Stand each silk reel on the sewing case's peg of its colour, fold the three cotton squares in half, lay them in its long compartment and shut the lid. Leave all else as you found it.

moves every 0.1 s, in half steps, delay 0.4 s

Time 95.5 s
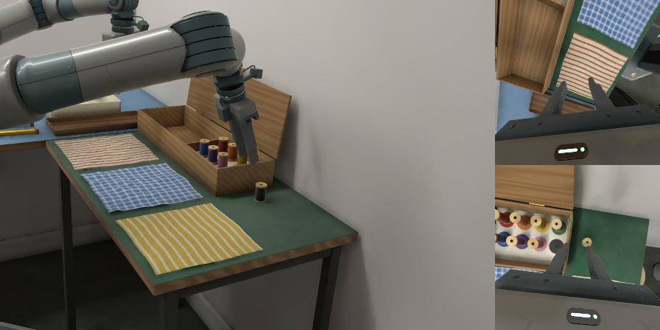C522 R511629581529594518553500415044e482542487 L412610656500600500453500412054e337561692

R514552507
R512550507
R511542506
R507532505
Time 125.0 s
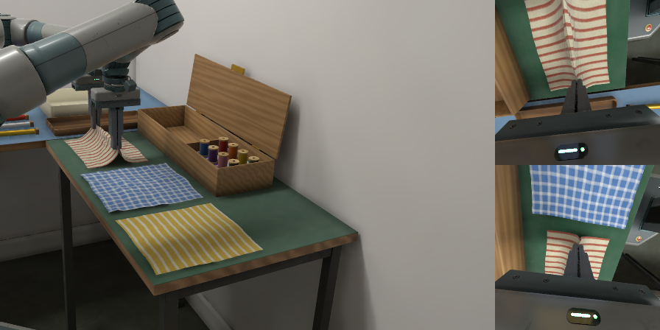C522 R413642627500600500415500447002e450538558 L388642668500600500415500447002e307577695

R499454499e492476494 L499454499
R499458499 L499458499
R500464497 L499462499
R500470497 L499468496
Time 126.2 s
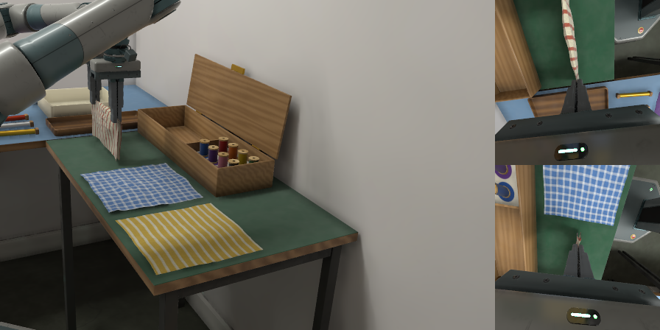C522 R413624627500600500415500447002e448528554 L388624668500600500415500447002e309570695

hold
hold
hold
hold
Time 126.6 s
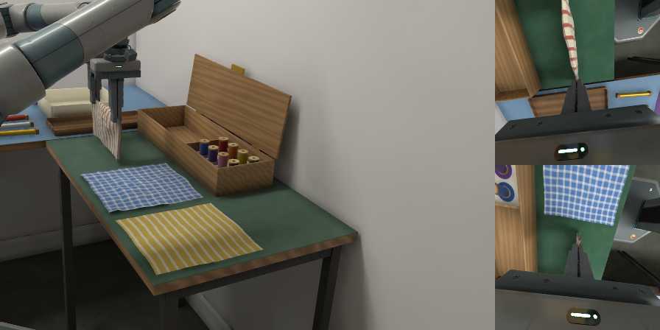C522 R413624627500600500415500447002e448528554 L388624668500600500415500447002e309570695

hold
R503496500501500499500 L503498500501500499500
R510496502 L508498503503500497500
R517496503503500494500 L517496506503500494500
R524496508503500494500 L524494508503500494500
R531494509506500492500 L532492511504500493500
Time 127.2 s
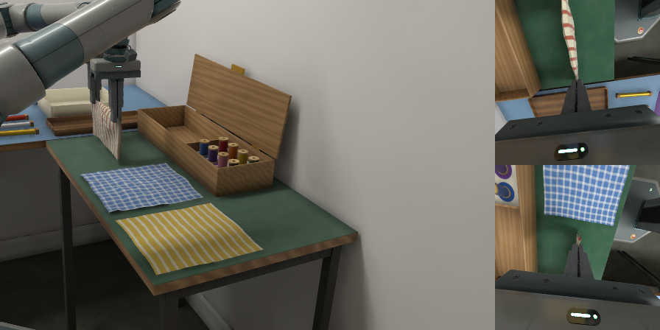C522 R413624627500600500415500447002e448528554 L388624668500600500415500447002e309570695

R538492514506500492500 L538492514506500492500
R548492515507500487500 L546492517509500489500
R555492520507500487500 L552492520509500486500
R560490523509500486500 L559490521509500486500
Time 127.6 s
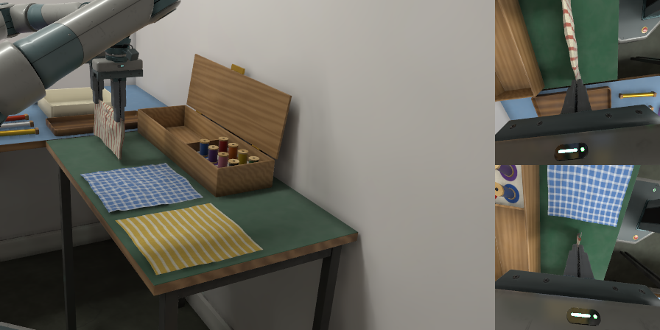C522 R416624628503600501415503447002e448528554 L391624669503600501415503447002e311570695

R563490525510500485500 L565490524510500485500
R563492525510500485500 L564492527510500485500e530498499
R560494525509500486500 L560494525509500486500e527498499
R556496527507500487500 L556494527507500487500e524498499
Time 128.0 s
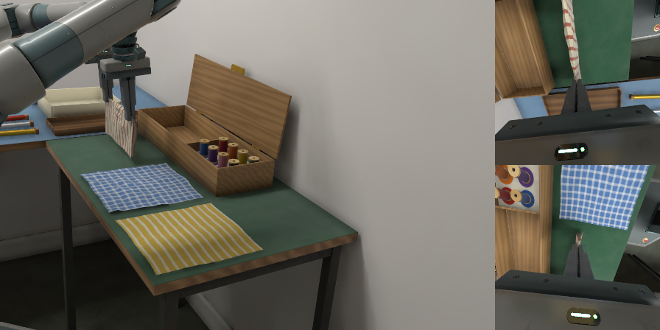C522 R425623632509599506416511448002e449527553 L400623673509599506415511448002e315570695

R553498527506500489500 L553496527507500487500
R553500527507500490500 L553498527506500489500
R552502525507500490500 L550502527507500490500
R549504525506500492500e498516513 L549504525506500492500
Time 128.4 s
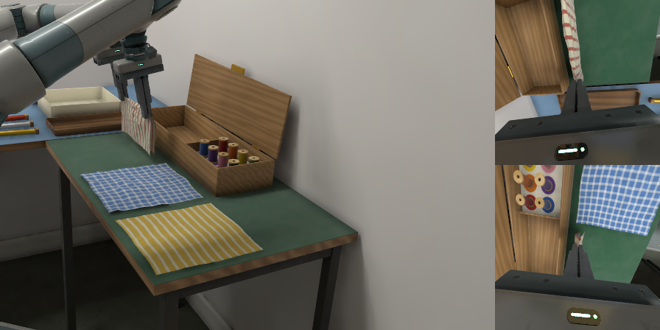C522 R437621637518598511417521448002e449527553 L411622678517598511417521449002e320570695

R545508524506500492500 L545508524506500492500
R538510522504500493500 L539510524504500493500
R535512519504500493500 L535512519504500493500
R534514518504500493500 L534514518504500493500
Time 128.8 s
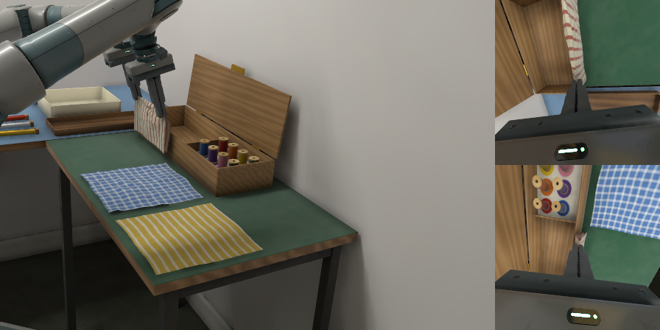C522 R446622642523596514418528449002e449529554 L421622683523596514418527449002e324571694

R534516518504500493500 L532516516504500493500
R531518518 L531518518
R529520516504500496500 L531520518504500496500
R529522516 L529520516504500496500
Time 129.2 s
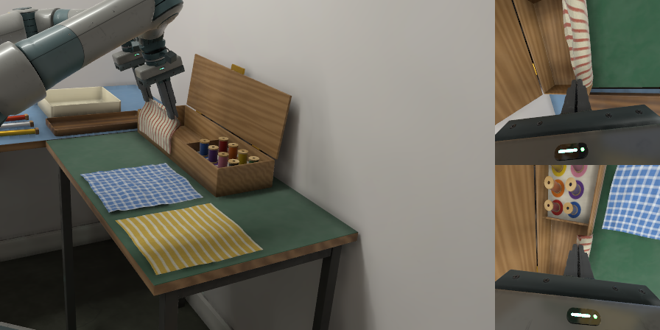C522 R453624647527595517419532450002e449532556 L428624688527595517419532450002e328572694

R528522515503500494500 L528520515503500494500
R527522513 L527520513
R522522512 L522522512
R521522510 L521522510501500499500
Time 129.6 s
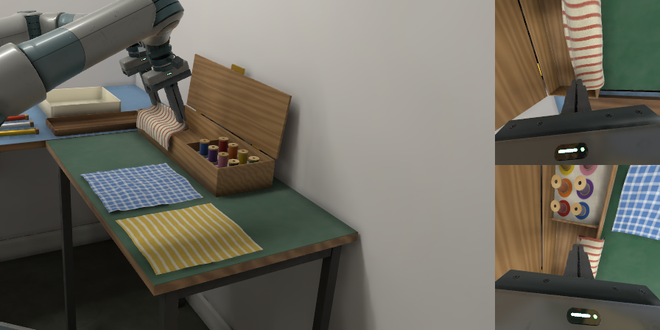C522 R459628650530594519420535451002e450536558 L434628691530594518420535451002e331575694

R520524509501500499500 L520522509
R520522509 L518522510
R518524507 L518522510
R517522509 L518524510e518506496
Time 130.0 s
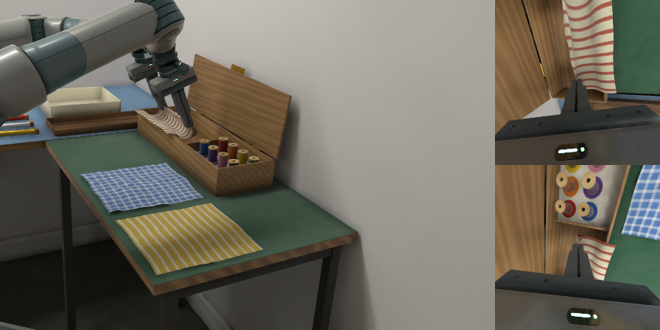C522 R464633653532593519421537451002e450541560 L439633694532593519421537451002e334577693

R518522510 L518524510
R520522509 L518522507
R518522507 L517520509
R515520507 L515518507
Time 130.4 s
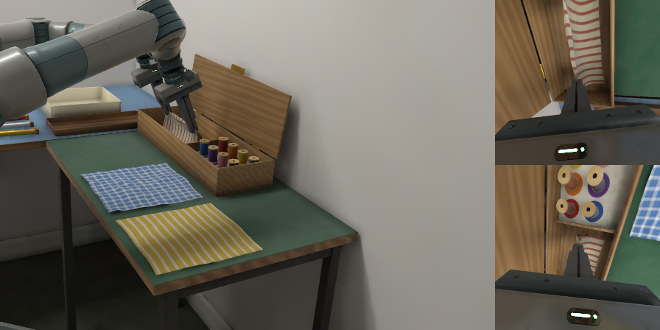C522 R468637655532593519421538451002e450546562 L442637696532593519421537451002e337579693

R513518507 L515516507
R511514506e501536510 L513514505
R513512505e506540506 L511512506
R513512505 L511512506
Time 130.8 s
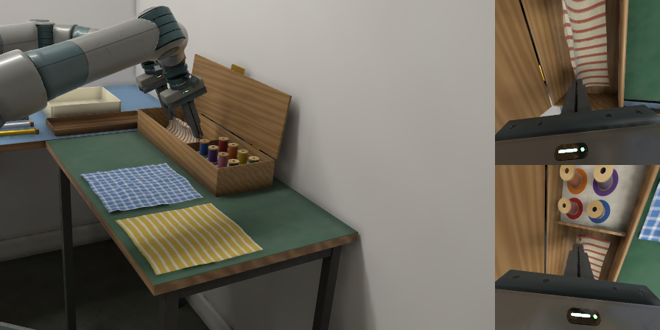C522 R471642657532593519421537451002e450551563 L445642698532593519421537451002e339580692

R515512505 L514512506
R511512506 L514510506
R511510506 L513510507
R513510505 L511510506
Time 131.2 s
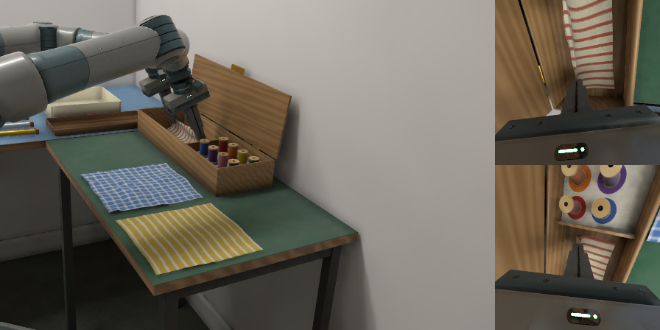C522 R473645659532593519421538451002e451556564 L448645700532593519421537451002e342582691

R513510505 L513510505
R511508503 L511508503
R508506503 L508506503
hold
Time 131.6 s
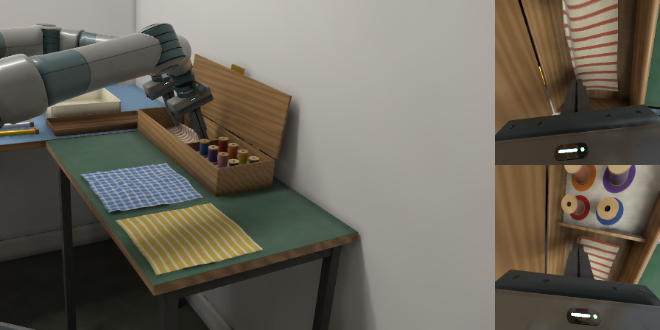C522 R476647660532593519421538451002e450560565 L450647702532593519421537451002e344583691

hold
hold
R499498496500500500514 L500496497500500500514
hold
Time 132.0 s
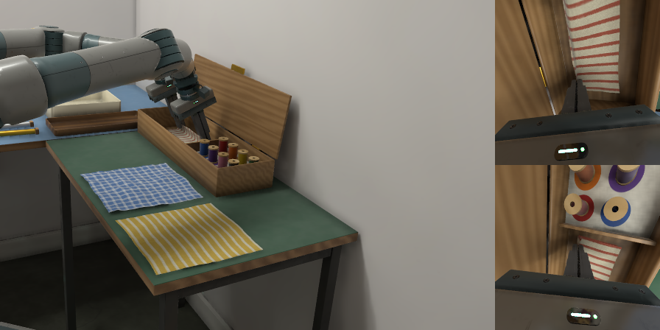C522 R478649662532593519421538451002e450562566 L452649703532593519421537451002e346584690

hold
hold
R499496499
R500492500 L500494500
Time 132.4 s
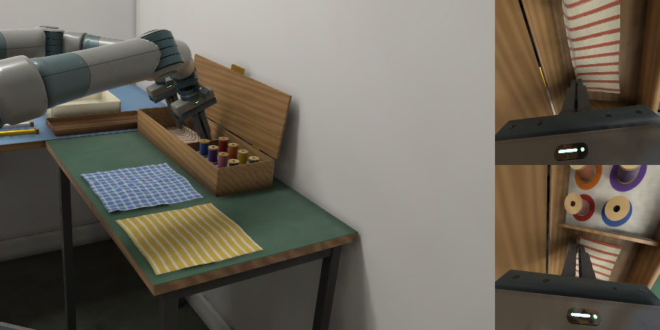C522 R478649662532593519421538451016e450562566 L452649703532593519421537451016e346584690

R501490499 L503490500
R503486500 L503486500
R504484499 L504484499
R503482500 L503482500
R501482499 L501480499
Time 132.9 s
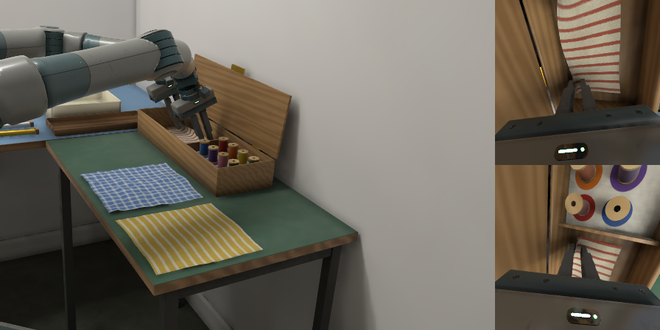C522 R478649662532593519421538451016e449562567 L453649703532593519421537451016e346584690

R500480497 L499478499
R499476496 L497476497
R494470494 L494472494
R492466491500500500503 L493466493500500500503
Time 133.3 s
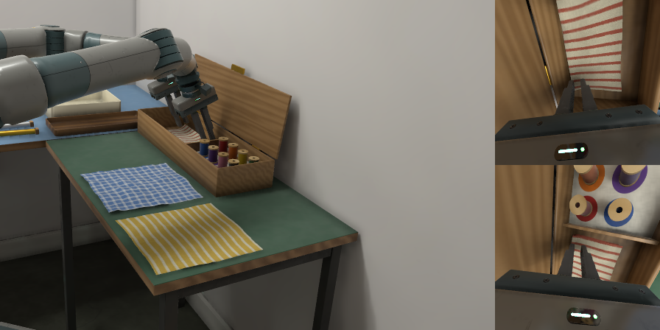C522 R479646662532593519421537451016e449561567 L453646703532593519421537451016e347582690

R489464488 L490464490
R488464487501500501504 L486464488
R485464487500500503500 L483464485
R481464483500500503507 L482462484499500501504
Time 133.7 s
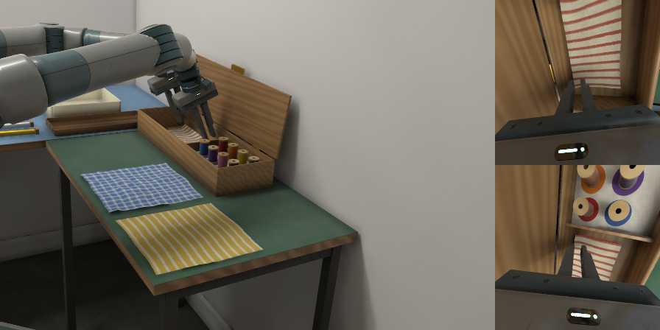C522 R478642662532593519421538451016e449558566 L453642703532593519421537451019e346581690

R476462478499500501500 L478460480
R475458477499500501500 L475458477498500504500
R475460477497500503500 L475460477
R478464480497500503503 L478464480500500503503
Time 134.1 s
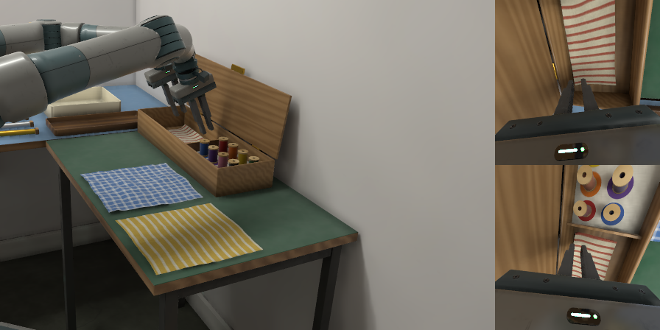C522 R476636660531593519421537451023e451553563 L450636701532593519421537451023e344578691

R482472481 L481472483
R485476484 L485476487499500501500
R489482488500500503500 L489480488e497486500
R492486491 L493486490499500501500
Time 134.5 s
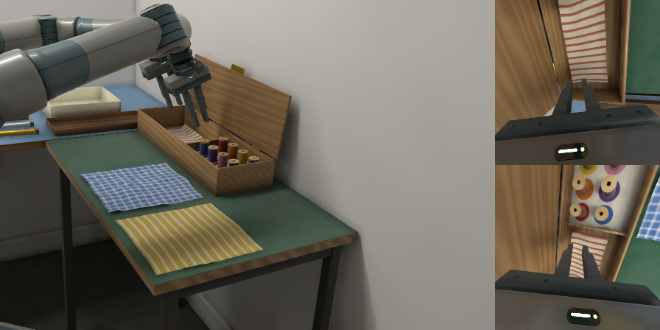C522 R471629656530594518421535451026e452546560 L446629697530593519420535451026e341575692

L496492493
L499496496
hold
hold
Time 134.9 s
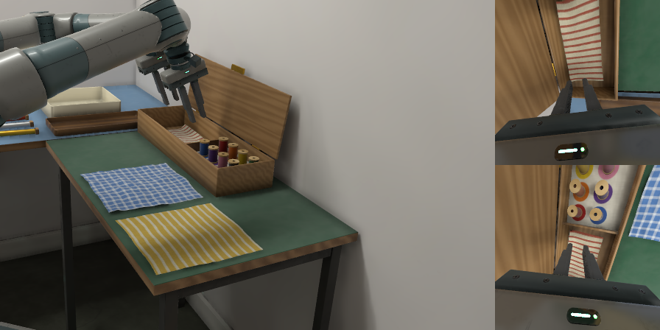C522 R469626655529594518420534451026e452544559 L444626696530594518420535451026e340572692

R497498489 L497496491
R496496482 L495496483499500501500
R492496469499500501500 L491496470
R487496460498500504503 L488496459498500504503
R483496444497500506500 L483496444497500506500
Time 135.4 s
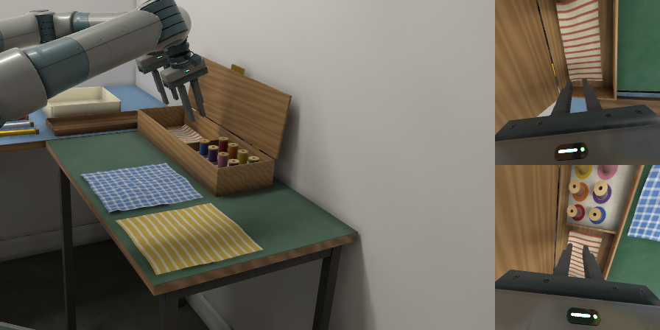C522 R469625654529594518420534451026e452543558 L444625695529594518420534451026e340572692

R480496433496500507504e525476460 L480496433496500507500
R475494419494500508500e528472451 L475494419494500508500
R472494407493500510500e531472443 L472494407496500510504
R468494397494500511500e534472434 L470494399494500511500
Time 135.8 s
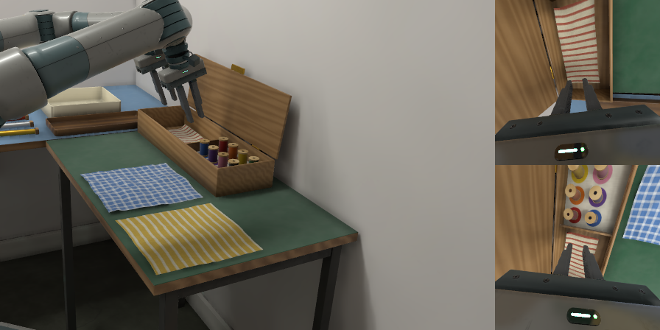C522 R468625649528594517420533450029e456540553 L442625690528595517420533450029e340572692

R468496392493500513504 L467496393494500511500
R469498389493500513500 L468498392493500513500
R471500389491500511500 L470500390493500513505
R473506390491500511500 L473506390493500513500
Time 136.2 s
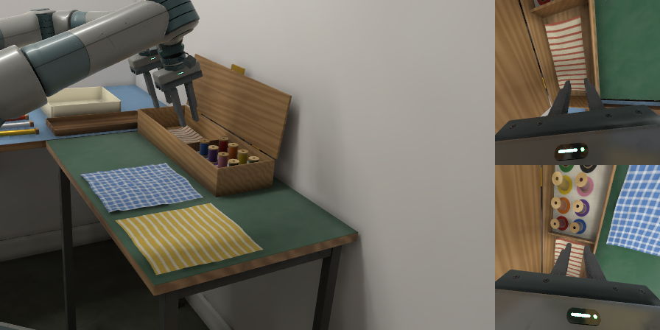C522 R463625635523596514418527449031e461534542 L438625676523596514418527449033e343570691

R477512389491500511505 L477512389491500511500
R480520389493502513500 L480520389493500510500
R483524389493502513500 L484524391493500510504e560506476
R484528391491500511500 L484526391494502511500
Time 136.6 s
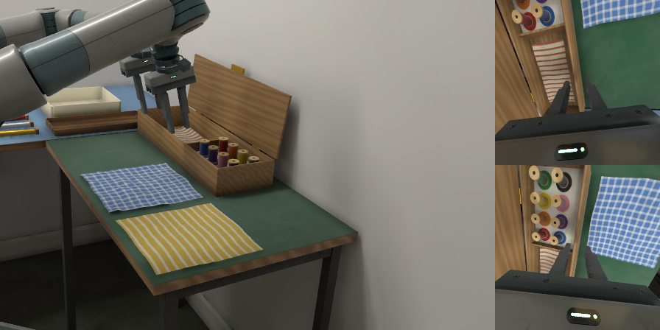C522 R458625615517598511417520448035e467529528 L432625657516598510417519448038e349570689

R485528392493500510503e526510428 L485526392494500511500
R485528398493500510500e523510431 L485526398493500510500
R487524405493500510500e520512434 L488524406493500510504
R488522418494500508500e517516442 L489522419494500508500
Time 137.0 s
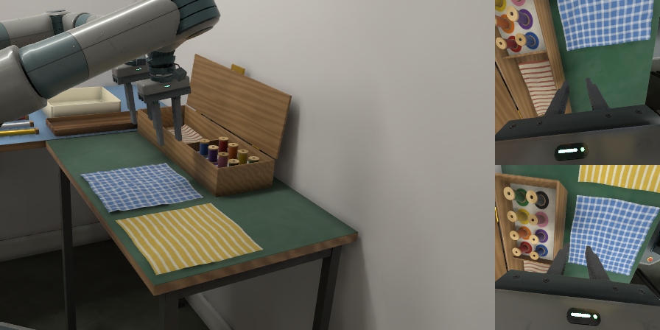C522 R455628596510599507415512448040e473530514 L429629637510599506416512447042e359571686

R489522430496500507500e515518452 L489522430496500507500
R491526445497500506500e514520462 L490526446496500504500
R494530456496500504503 L492530457497500503500
R495536469 L494536470497500503500
